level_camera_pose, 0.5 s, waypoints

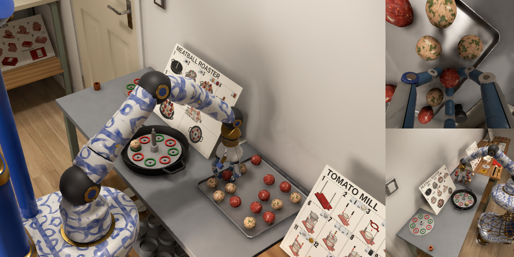R 126 1209 1306, -2 100 0, -58 -1 81, 34, tips 0 -26 146, 21 13 146, -22 13 146. Base. Camera 1235, 0 61 79, 100 0 0
R531802576498600500442499581034t500500500i500500500m500500500 B500500500

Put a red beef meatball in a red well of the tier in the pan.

R521791586498600500442499582020t500506498i492495497m508495497
